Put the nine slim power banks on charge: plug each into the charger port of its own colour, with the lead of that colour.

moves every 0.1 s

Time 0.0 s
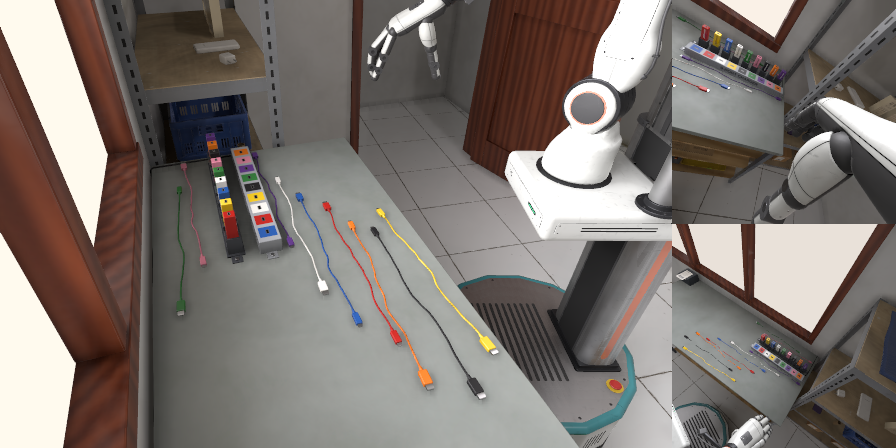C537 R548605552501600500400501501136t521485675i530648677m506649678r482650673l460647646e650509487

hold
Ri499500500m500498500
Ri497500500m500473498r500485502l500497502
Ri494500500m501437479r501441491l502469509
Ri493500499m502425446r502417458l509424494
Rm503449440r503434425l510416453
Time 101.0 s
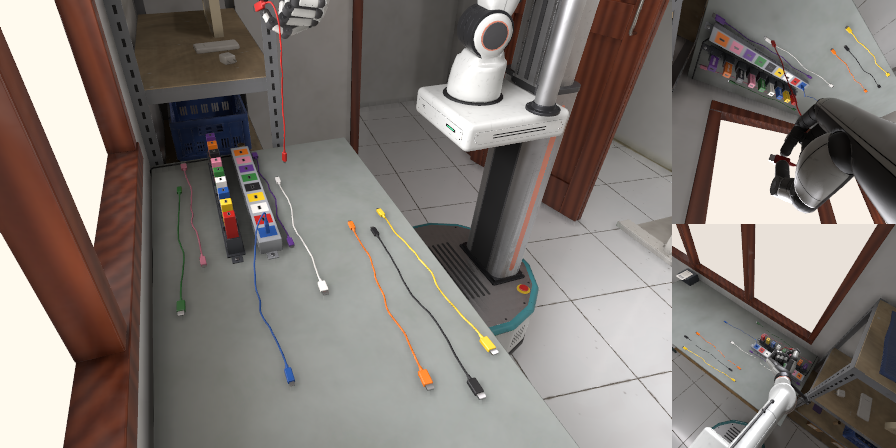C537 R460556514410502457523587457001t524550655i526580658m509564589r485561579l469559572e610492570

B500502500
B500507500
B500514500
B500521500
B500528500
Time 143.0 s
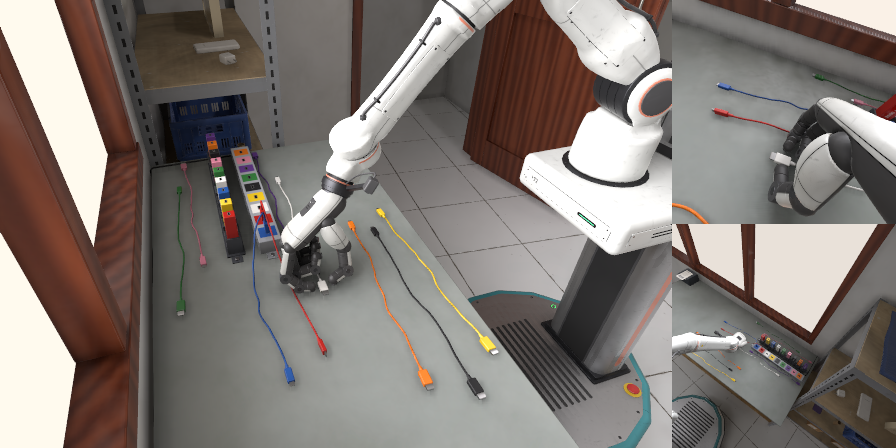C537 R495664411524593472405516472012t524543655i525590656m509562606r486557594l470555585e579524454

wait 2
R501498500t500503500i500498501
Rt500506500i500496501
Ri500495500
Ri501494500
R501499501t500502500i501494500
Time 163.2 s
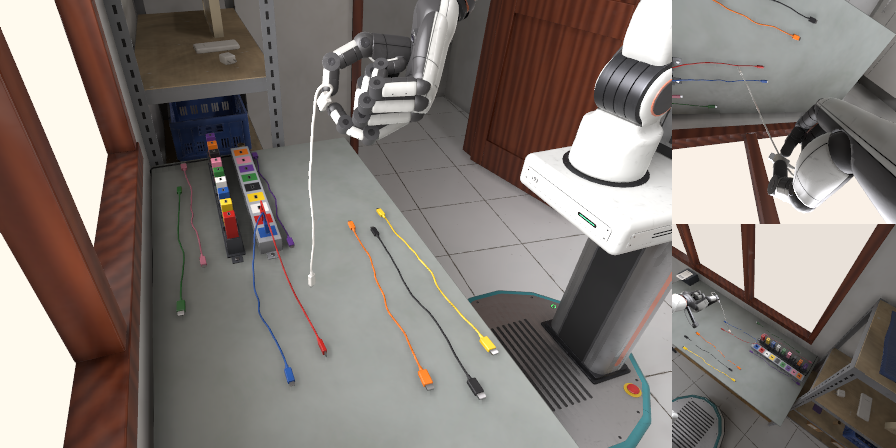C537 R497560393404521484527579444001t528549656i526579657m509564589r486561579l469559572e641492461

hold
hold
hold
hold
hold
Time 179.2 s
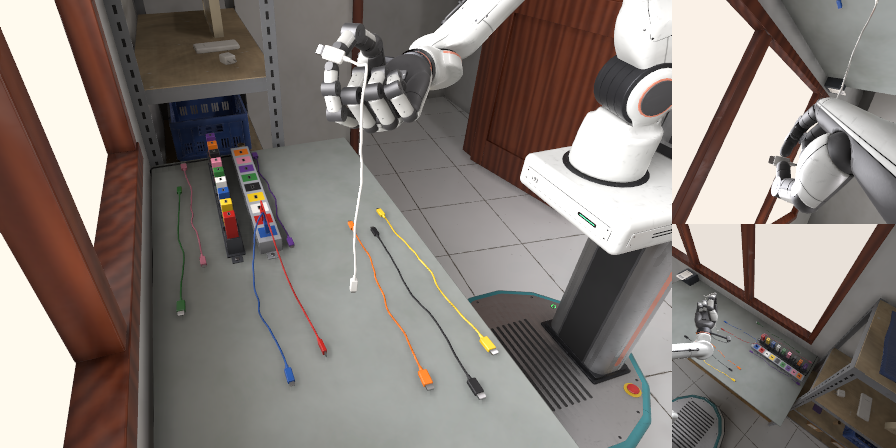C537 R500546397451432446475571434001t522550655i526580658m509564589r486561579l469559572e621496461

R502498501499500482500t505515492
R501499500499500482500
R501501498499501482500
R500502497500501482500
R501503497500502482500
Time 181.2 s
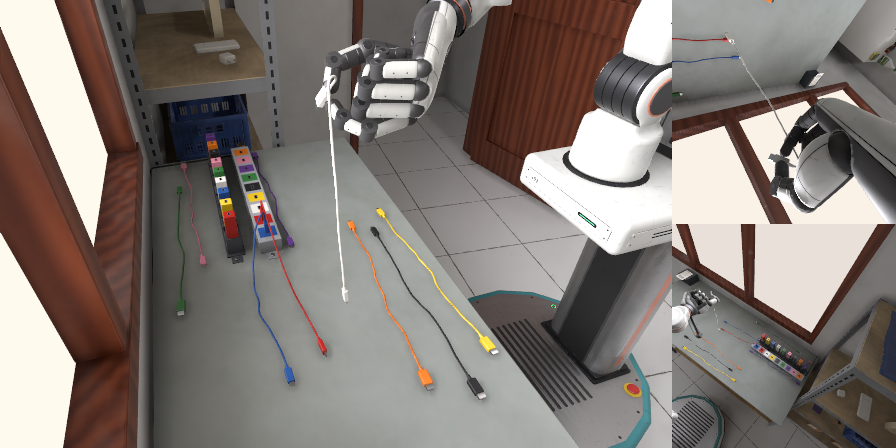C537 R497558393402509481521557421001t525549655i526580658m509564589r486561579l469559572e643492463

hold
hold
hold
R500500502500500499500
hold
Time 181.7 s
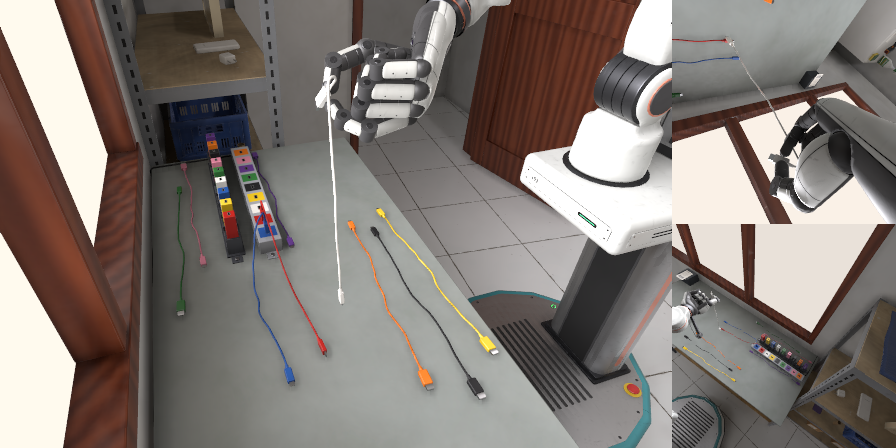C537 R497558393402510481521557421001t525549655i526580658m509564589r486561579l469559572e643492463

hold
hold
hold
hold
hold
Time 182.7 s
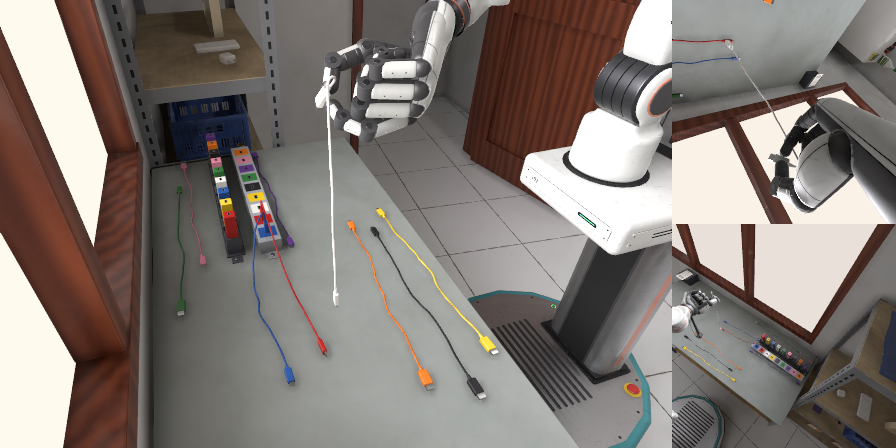C537 R497558394402510481522557421001t525549655i526580658m509564589r486561579l469559572e643492463

hold
hold
hold
hold
hold
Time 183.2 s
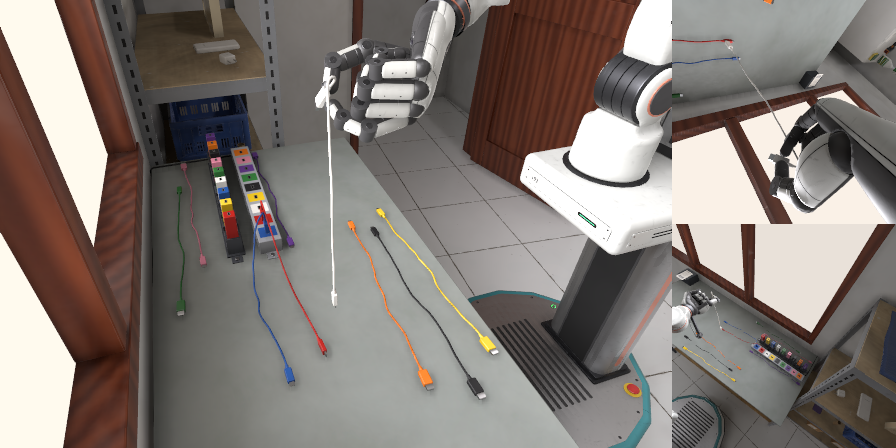C537 R497558394402510481522557421001t525549655i526580658m509564589r486561579l469559572e643492463

hold
hold
R501500500
R501501499500499500500
R502503498500497500500
R502504498500496501500
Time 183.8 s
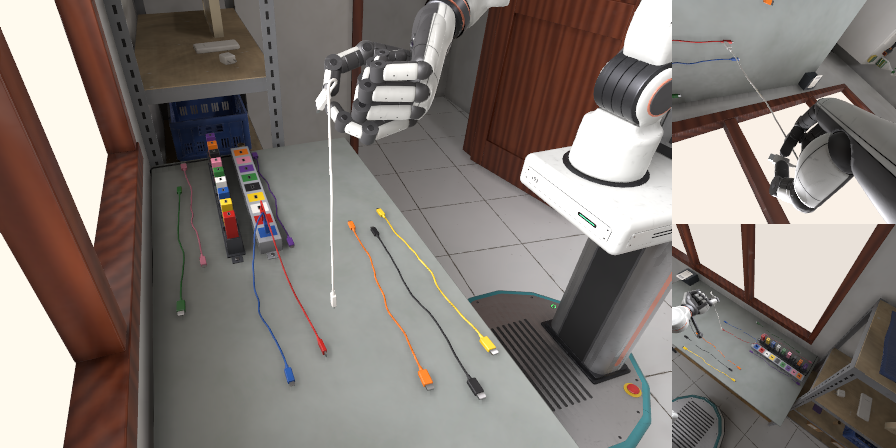C537 R497559393403510479523557421001t525549655i526580658m509564589r486561579l469559572e643492463

R502506498500496500500
R502509499500496500500
R501512501499495500500
R499515504499495500500
R498518507500495500500
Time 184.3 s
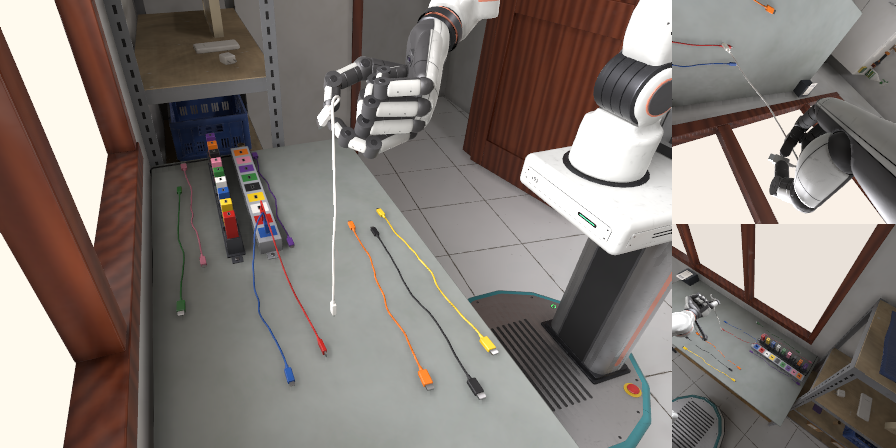C537 R498565392405510471529557423001t525549655i526580658m509564589r486561579l469559572e639492462

R497521509500495500500
R495524513499496500500
R494526516499497499500
R492528521499498499500
R490528524
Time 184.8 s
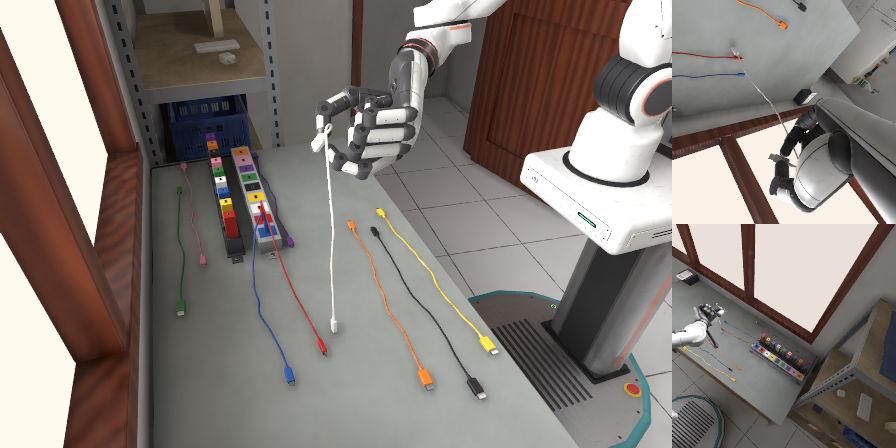C537 R495579399407510464536555425001t525549655i526580658m509564589r486561579l469559572e629494461

R489530527499500499500t501515493i502486491
R489530528
R488530529499501499500
R488530529498501499500
R488529530498502498500
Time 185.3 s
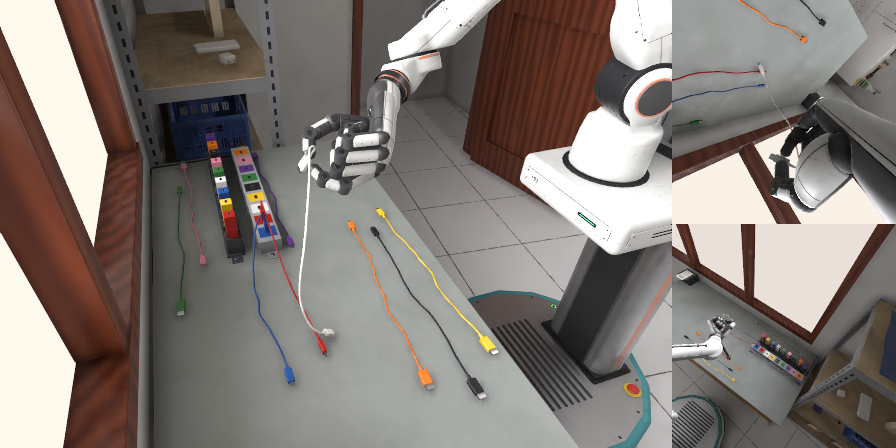C537 R488595414407511464536553423001t525549656i526580658m509564589r486561579l469559572e614498463

R488529530498502498500
R487529531496503497500
R485530532495504496500
R485528532494504495500
R485528532493505494500
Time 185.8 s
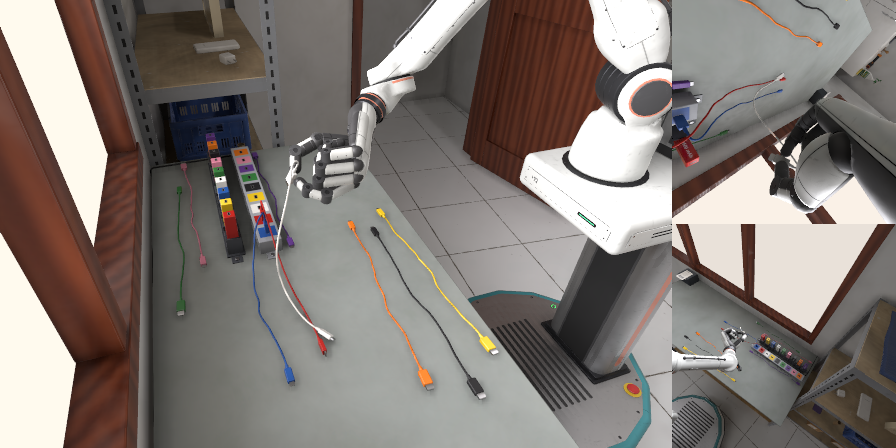C537 R480612431407515467536544417001t525549656i526580658m509564589r486561579l469559572e598507470

R483527533492506493500
R482527534491506492500
R481526534490506492500
R481526533489507492500
R480525531489508491500
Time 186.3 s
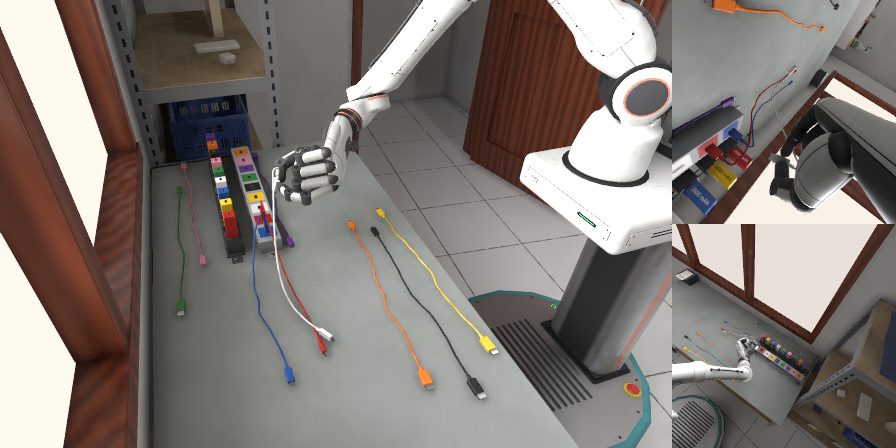C537 R471626448406523473532525409001t525549656i526580658m509564589r486561579l469559572e583521480

R481523529489507491500
R482520526490507492500
R484518523491506493500
R487515518492505495500
R489513515494504496500
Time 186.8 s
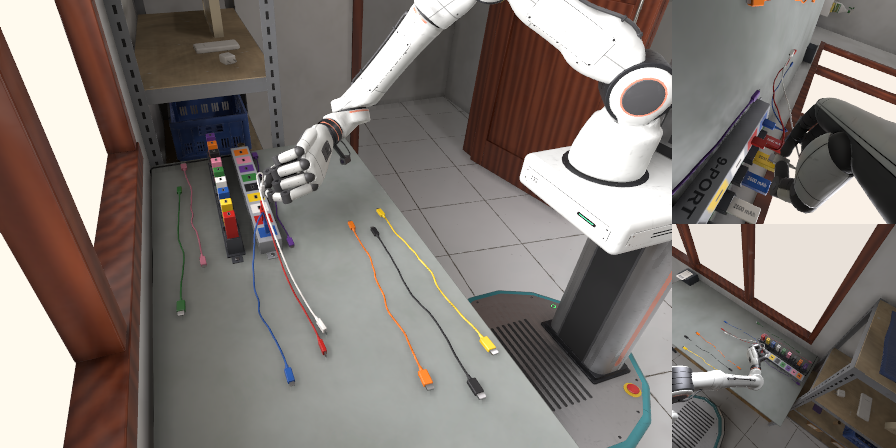C537 R460640463408533479522500403001t525549656i526580658m509564589r486561579l469559572e574535488

R490510512495504496500
R492507509496503497500
R495505506497502498500
R498502503
R500500501500501500500
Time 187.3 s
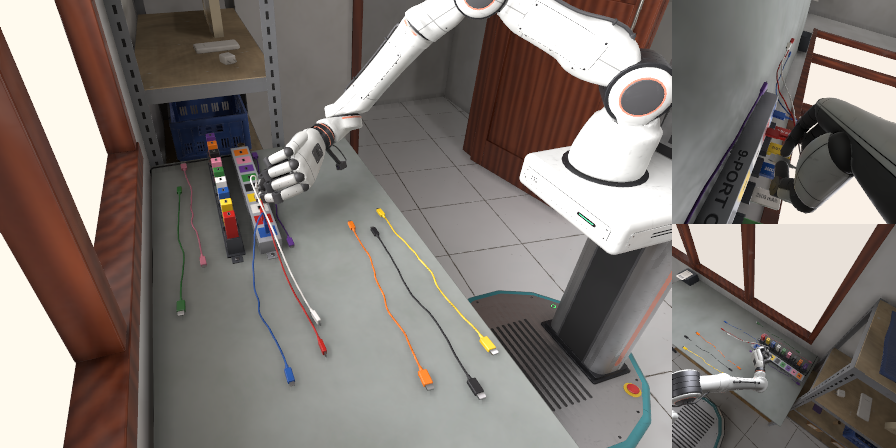C537 R456645468409537480518492402001t525549656i526580658m509564589r486561579l469559572e572541491

R500499500500501500500
hold
hold
R501498500
hold
R502498500
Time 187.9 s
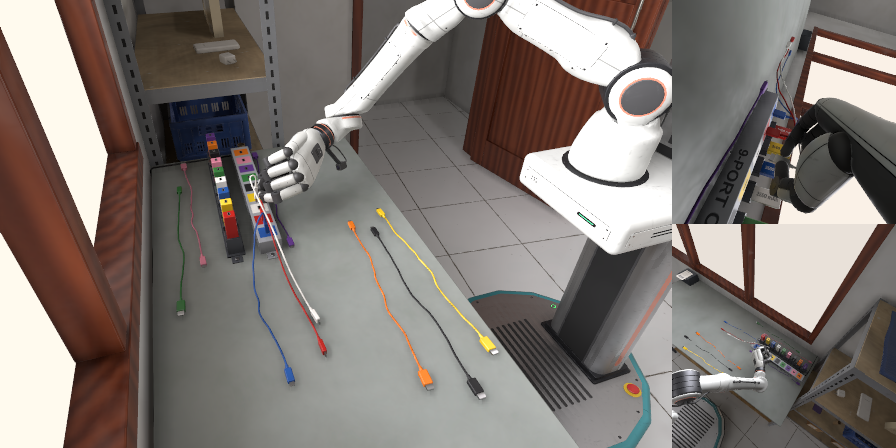C537 R456644468409537481517492402001t525549656i526580658m509564589r486561579l469559572e572541491

R502497499
R501497499
hold
hold
hold
Rt502522488i504480488m500500501
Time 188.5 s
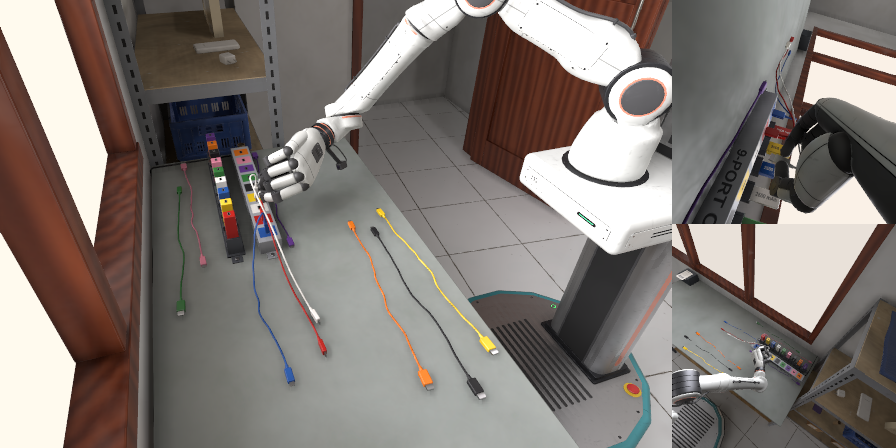C537 R456644468409537481517492402001t525549656i526580658m509564589r486561579l469559572e572541490

Rt502527484i505476484
Rt503529484i505475484
Rm500500499
hold
hold
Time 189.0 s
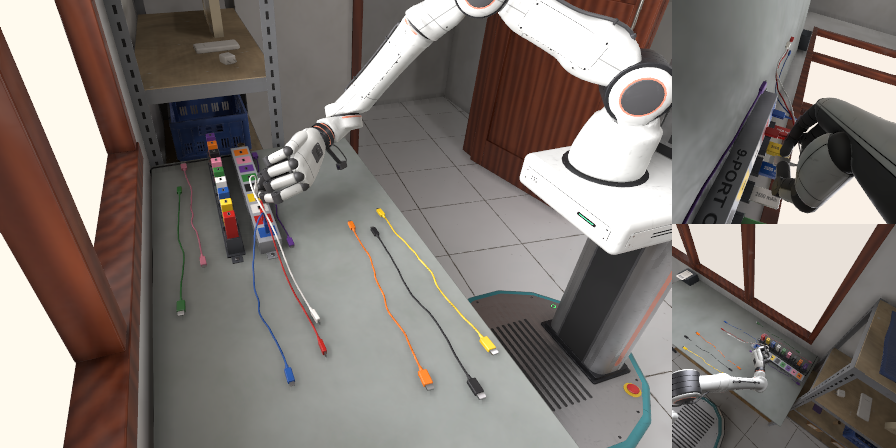C537 R456644468409537481517492402001t522550656i527580658m509564589r486561579l469559572e572541490

hold
hold
R501500499
hold
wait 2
R501503501500496494500
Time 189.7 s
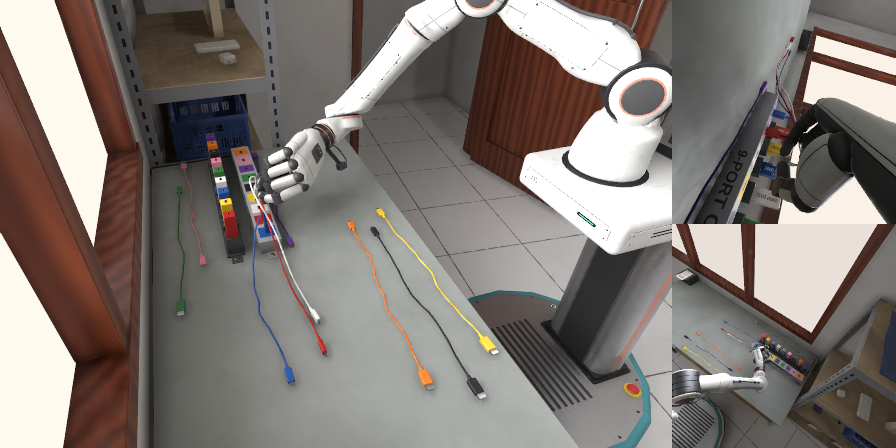C537 R456644468409537481517492402001t522550656i527580658m509564589r486561579l469559572e572541490

R502509502500493489500
R501511503500495491500t507528483i505474483
R501510501
R501506499
R502503499
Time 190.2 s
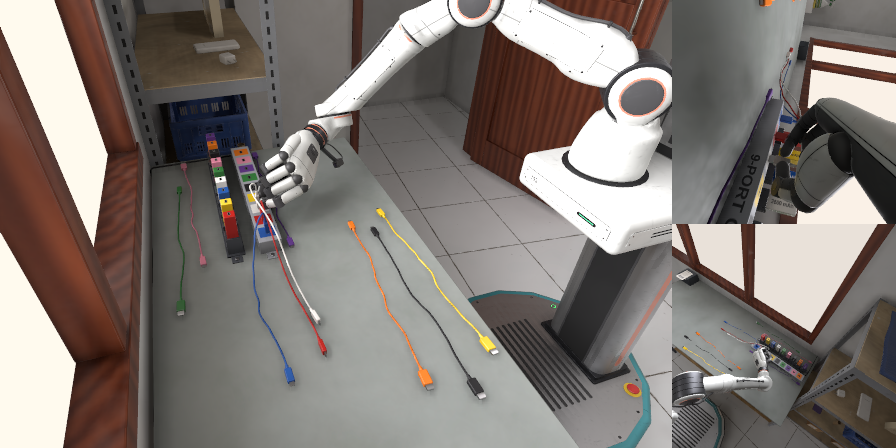C537 R456650468415547475523490403001t523549656i526580658m509564589r486561579l469559572e570546492

R501502500500500500500
R501503500
R501504499
R501505499
R501506499
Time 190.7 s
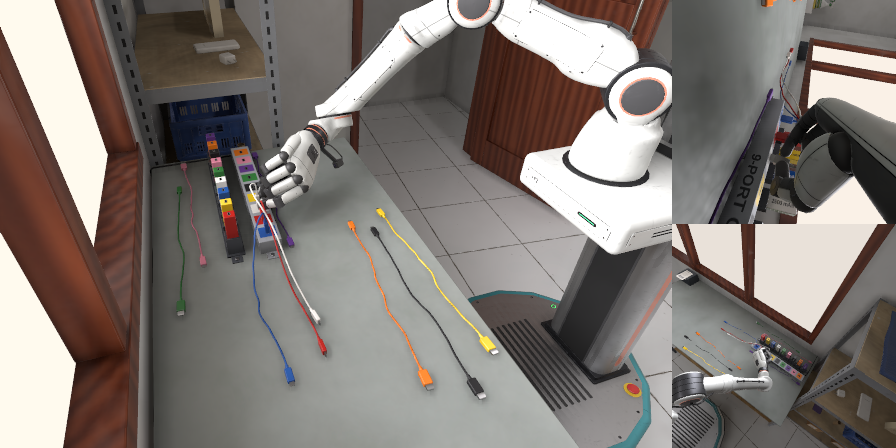C537 R456650468415547475523489403001t524549656i526580658m509564589r486561579l469559572e570546492

hold
hold
R502503498503498500500
R502500498505497501500
R501496498504497502500
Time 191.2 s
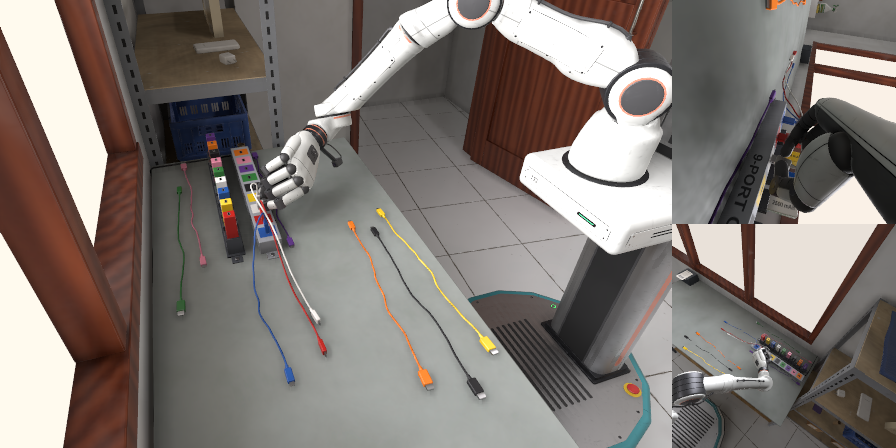C537 R456651468416547474526493404001t526549656i526580658m509564589r486561579l469559572e570546492

R501494499
hold
hold
hold
hold
R501499499504501499500
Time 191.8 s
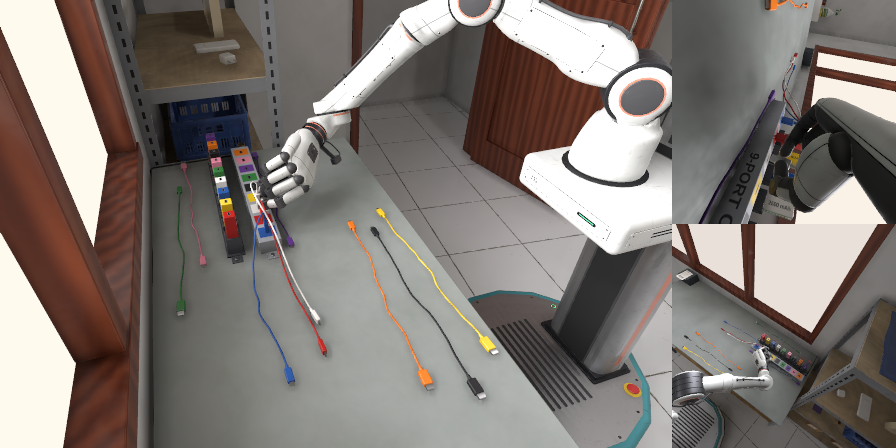C537 R456649468416547474527495404001t526549656i526580658m509564589r486561579l469559572e570545492

R501499499509501498500
R500498498511501498500
R500499498510501498500t502529483
R500500498507501499500
R501501499
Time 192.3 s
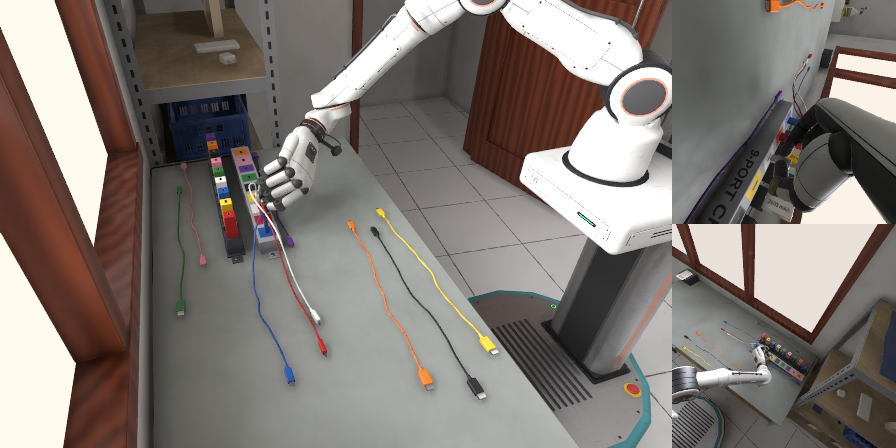C537 R456650468417552483526509404001t526549656i526580658m509564589r486561579l469559572e572539488

R501502499
R500501500
R500502500
R500503500
R500503500
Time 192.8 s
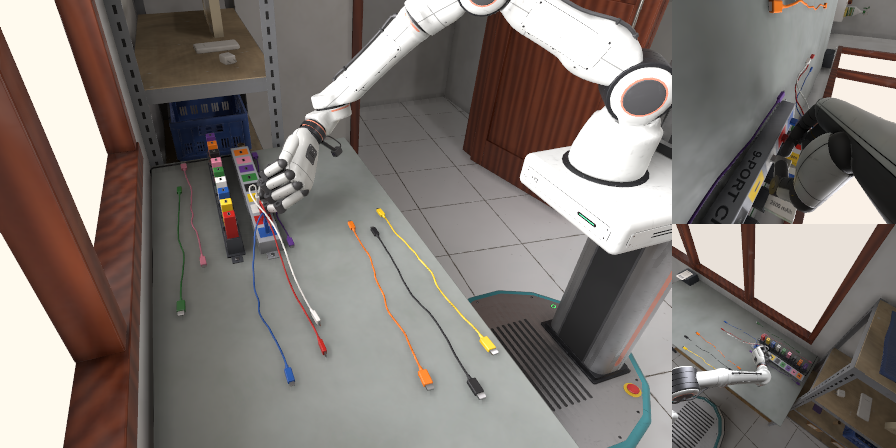C537 R456651468417553483526510404001t526549656i526580658m509564589r486561579l469559572e572539488

R500504500
hold
hold
R500504501500498500500
R500504501500495500500
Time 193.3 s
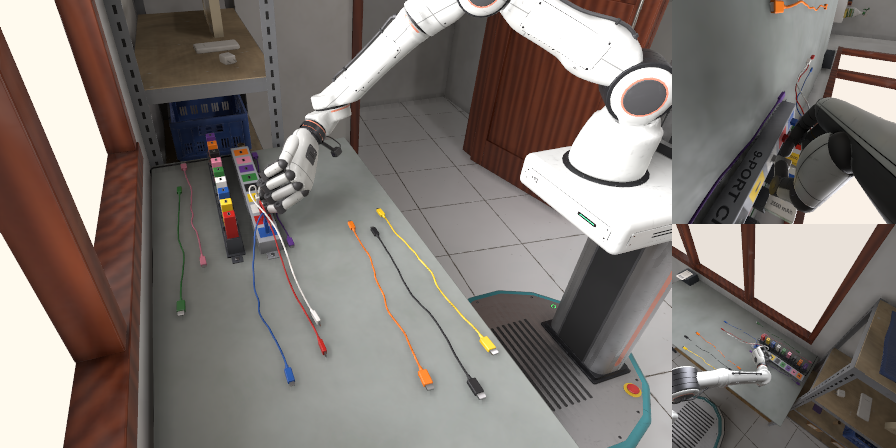C537 R456651468417552482527510404001t525549656i526580658m509564589r486561579l469559572e571540488

R500505502500493499500
R501504502500493499500
hold
hold
hold
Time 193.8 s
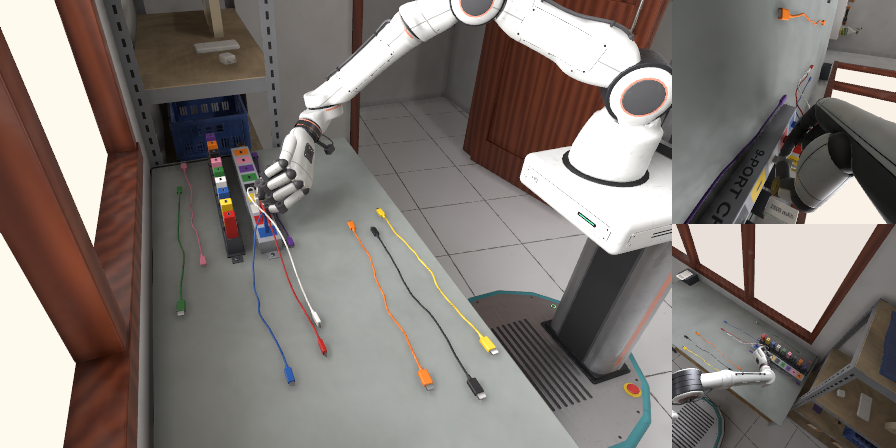C537 R456652468419553475535509407001t523550656i526580658m509564589r486561579l469559572e570544489

hold
R502504501
R503504501
hold
R503504501
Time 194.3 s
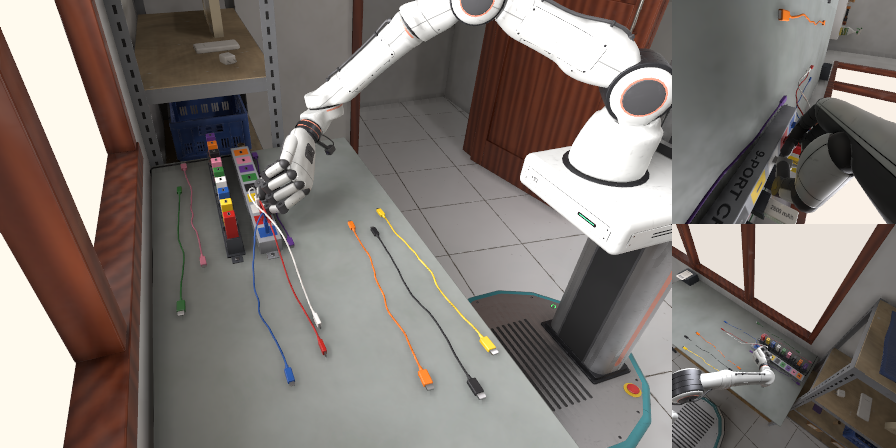C537 R457652468419553475535510407001t522550656i525580659m509564589r486561579l469559572e570544489

R503503502
hold
hold
R501501501
Rt505521488i505479487
R501500501t502508496i502492496
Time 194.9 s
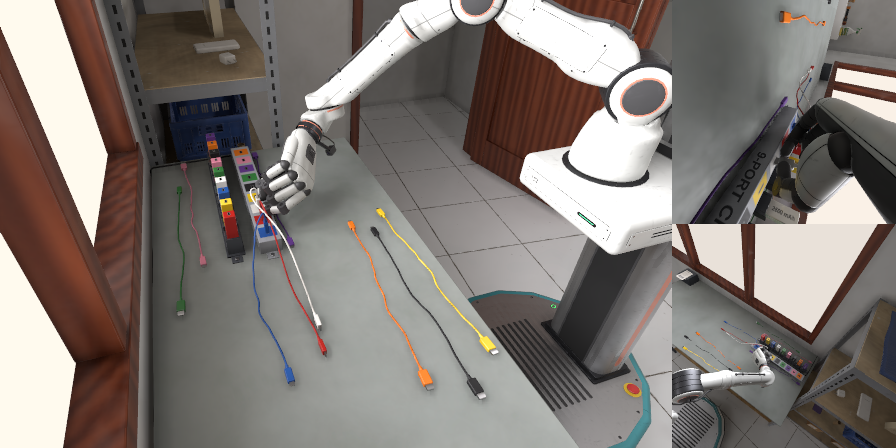C537 R457652468419553475535509407001t521550656i525580659m509564589r486561579l469559572e570544490

Rt500499500i500501500
R501499501
R501498501499499501500t500497500i499502500
R501493501495497505500t500497500i499503500
R500489501491496509500t501495500i499507499m500499507r500500504l500499502
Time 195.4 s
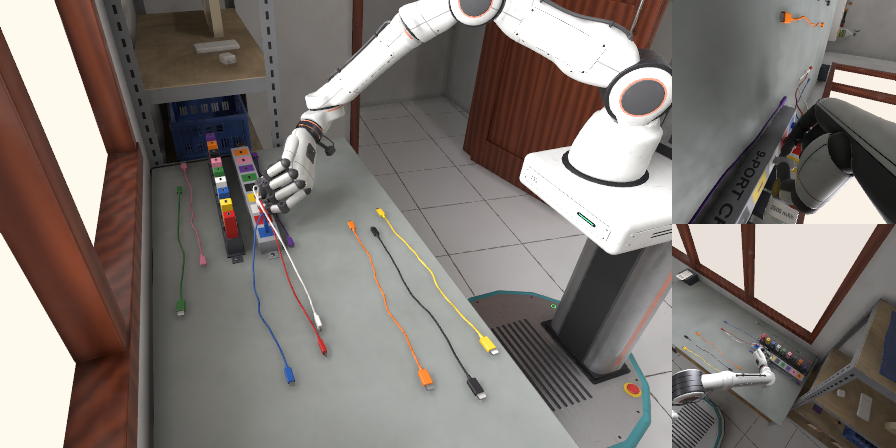C537 R457651468418550472536508407004t521548656i525583659m509564589r486561579l469559572e570545491

R496488501489495510500t502499499i500505498m500497510r500499506l501497508
R493488500489494510500i500502498m500498511r500495507l501498505
R494492499493496507500t502502499m500500509r500497507l501497505
R496496498m499502505r499501505l501498504
R498498498i500499500m499501503r500501505
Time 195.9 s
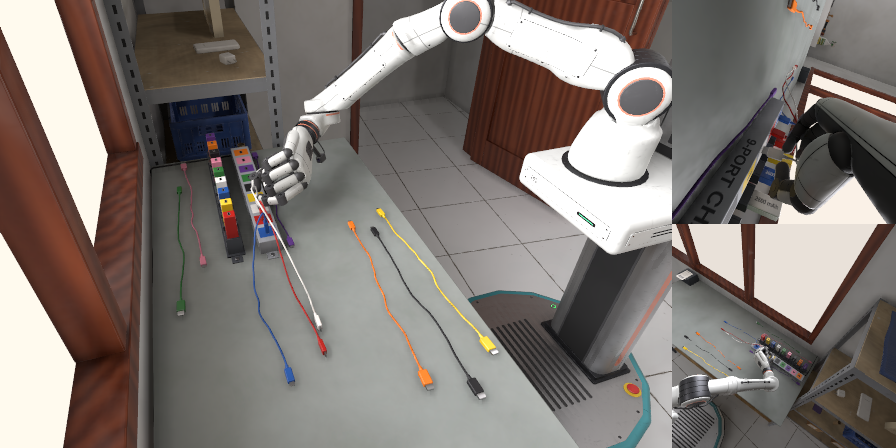C537 R454646468415535460542500409006t524547654i525587657m509562603r486558590l470555581e568553494

R500499499m500500502r500500503l501500503
hold
Rr500499502l500501502
Rr500499501
hold
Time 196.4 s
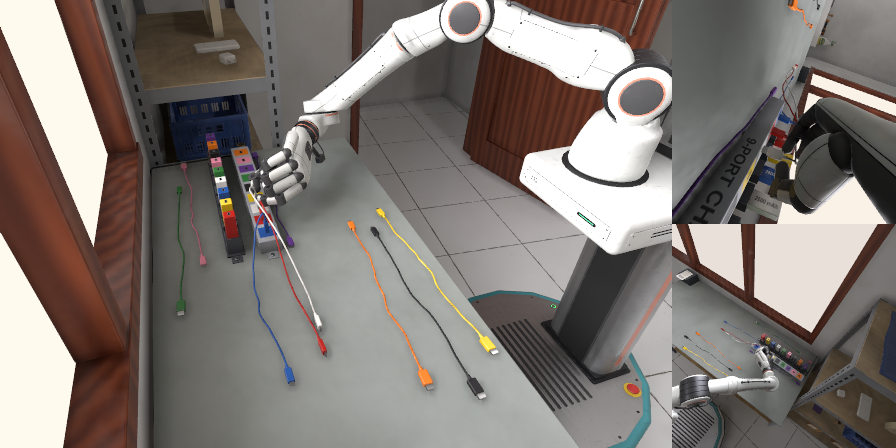C537 R453646468415534460542500409005t524547654i525587657m509561605r486557594l470555584e568554494

hold
hold
hold
hold
hold
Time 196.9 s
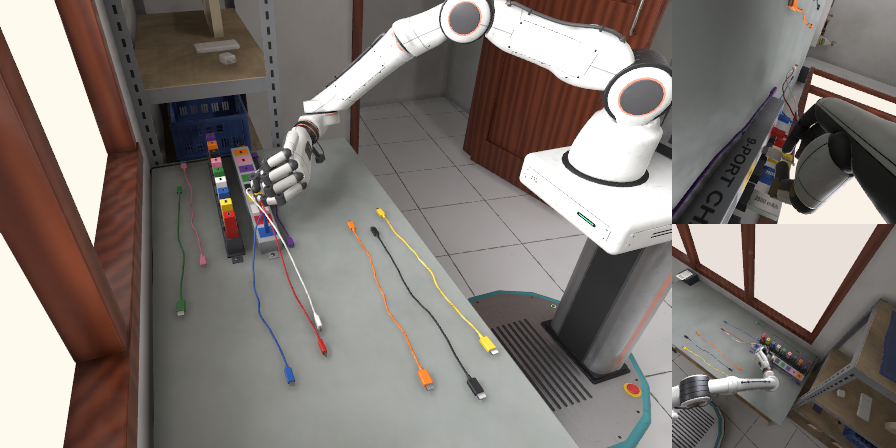C537 R453646468415534460542500409005t524547654i525587657m509561605r486557594l470556585e568554494

R500498499502495497500
R499498499505489493500
R498498499507487491500
R498499498507488491500
R497498496506490492500
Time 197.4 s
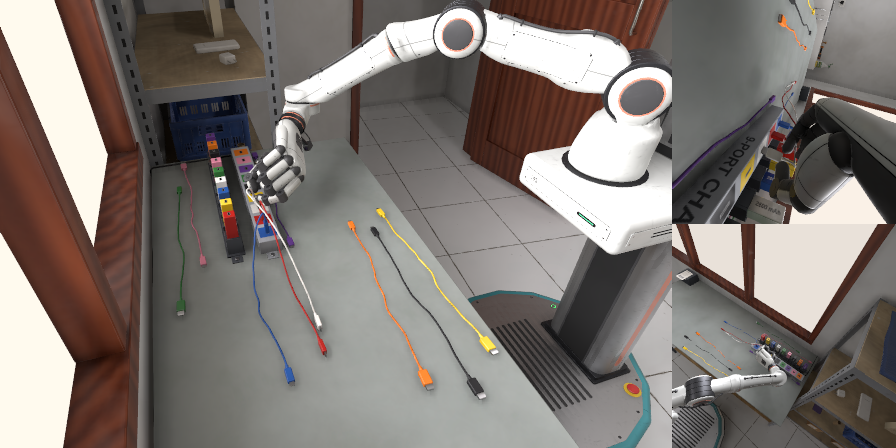C537 R453646467428548450558501418005t524547654i525587657m509561605r486557594l470556585e565563494

R496498496504491493500
R496498497504493494500
R496499497503495496500
R498498496502497498500
hold
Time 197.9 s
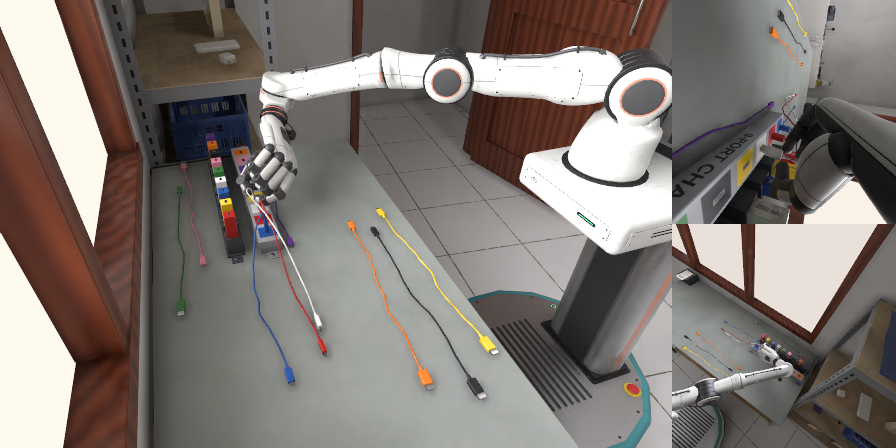C537 R452647465440559446567500426005t524547654i525587657m509561605r486557594l470556585e563585492

R501497499499500501500
hold
R501499500
hold
hold
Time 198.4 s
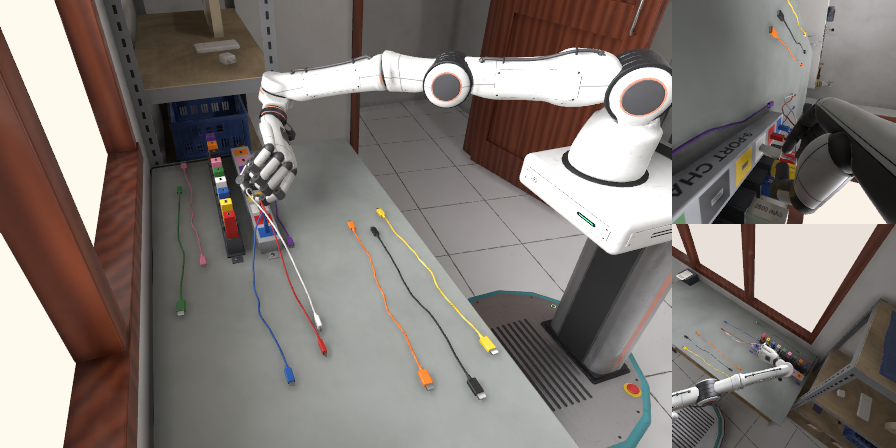C537 R452646465440558445567500426005t524547654i525587657m509561605r486557594l470556585e563586492

Rt500504501i500495500
Rt500504500
Rt500504500i501495500
Rt500503500i501494500
Rt500503500
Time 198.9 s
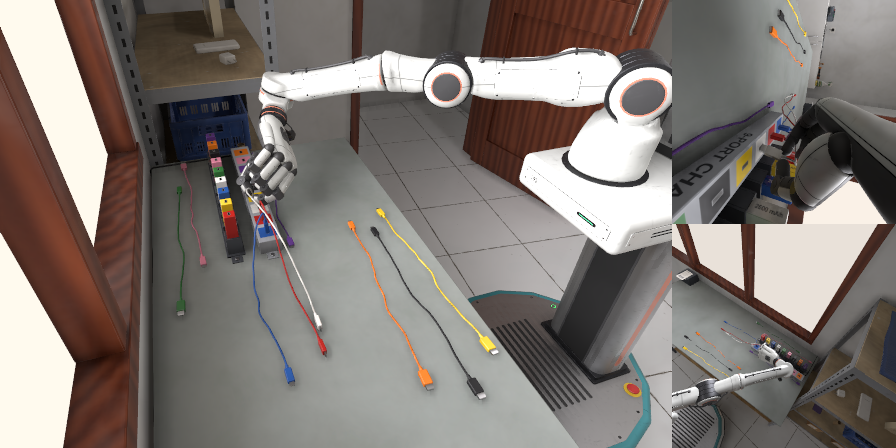C537 R451646465440558445567500426000t524552655i526582657m509561605r486557594l470556585e563586492

Rt500499500i500499499
Rt501503498i501495497m500500498r500500498l501500498
Rt501506497i501493496m500499495r500500496l501500496
Rt501507497i501492497r500500496
Rt501506497m500500495r500500496l501501496
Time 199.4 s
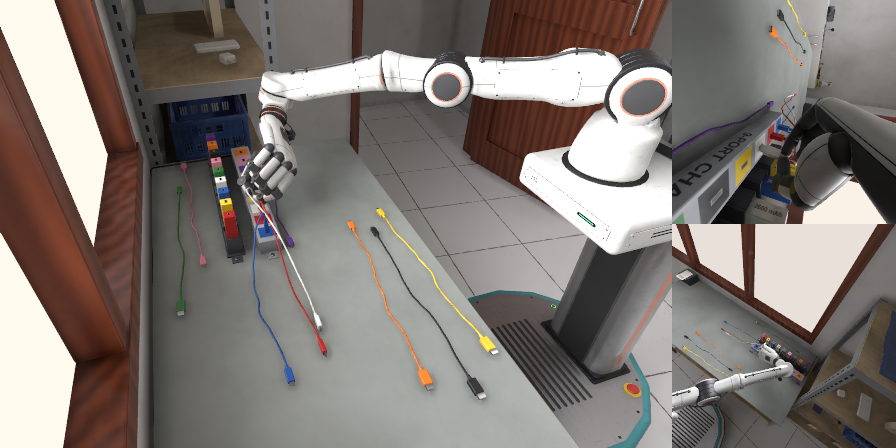C537 R451646465439558445567500426000t525554654i526576656m509561601r486557590l470556581e563586492

Rt500507497i501493497m500500495r500500496l501501496
Rt501508497i502492496m500500496r500501496
Rm500500496r500501496l500501497
R501499500500500501500m500500496r500501496l500501497
R501499501498502503500i501492496m500500496r499501496l500501497
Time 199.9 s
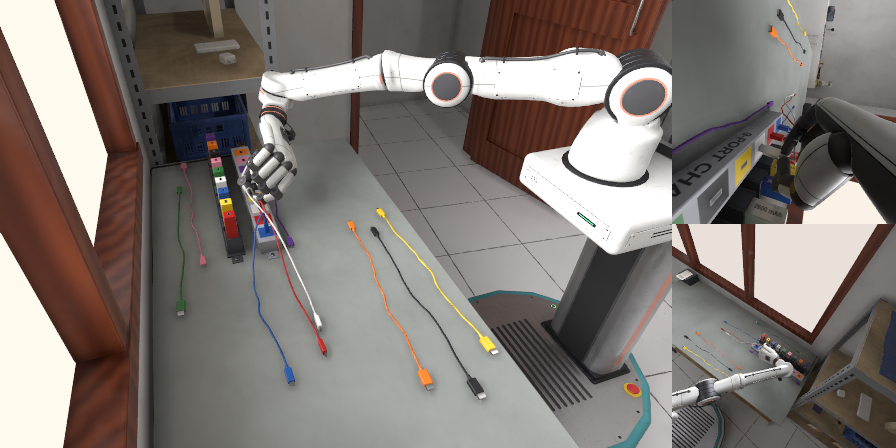C537 R451646465439557445567500426000t525555654i527576656m509561594r486558584l470558576e563586492

R503500502497503504500m500501497r499501497l500501497
R505499502498504505500
R504499501498504505500m500502498r500502498l500501499
R505500502496505507500
R505500503494507509500
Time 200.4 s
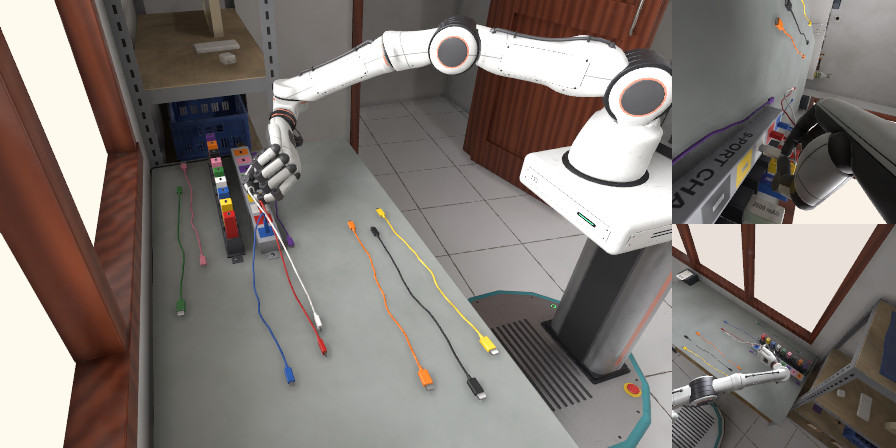C537 R452646465430548447561502421000t525555654i526576656m509563590r486560580l469559573e564568493

R506500503494508509500m500501499r499502499
R506500503495507508500
R505500502496506507500
R504501502497504505500
R502501501498502503500
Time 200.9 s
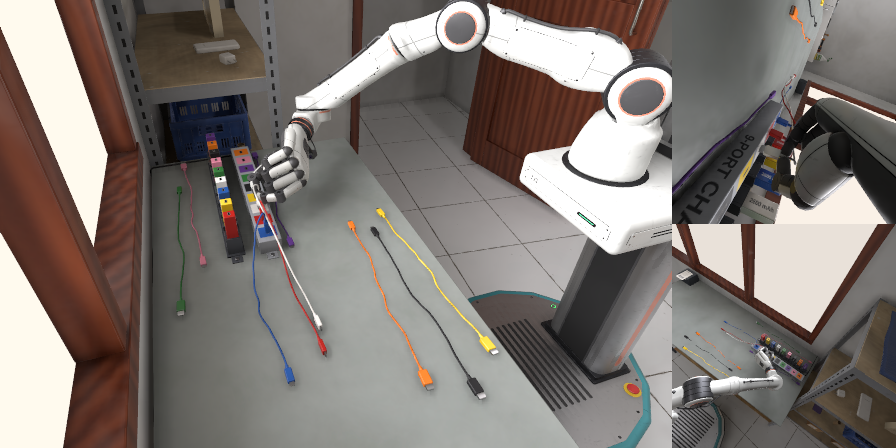C537 R454645467418533452551502414000t525555654i526576656m509564589r485561579l469559572e567558495

R501502500
R501503500
R501503500
hold
hold
R501503501498502500500
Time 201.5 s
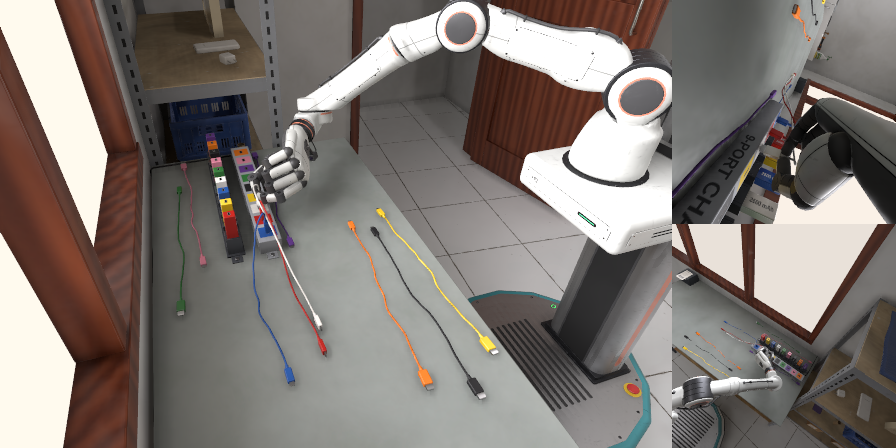C537 R454645467418532453551502414000t525555654i526576656m509564589r485561579l469559572e567559495

R501503501496503499500
R501503501496504499500
R501503501496504499500
R501503501495504499500
R501502500495504499500
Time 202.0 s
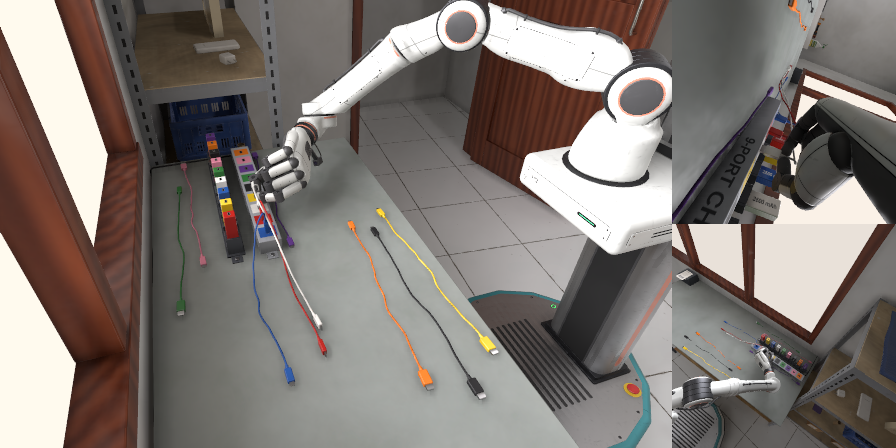C537 R453645468415530456544495411000t524555654i526576656m509564589r485561579l469559572e567558496

R501502500
hold
hold
hold
R501503499t502514493i503486492m500499502r500500501
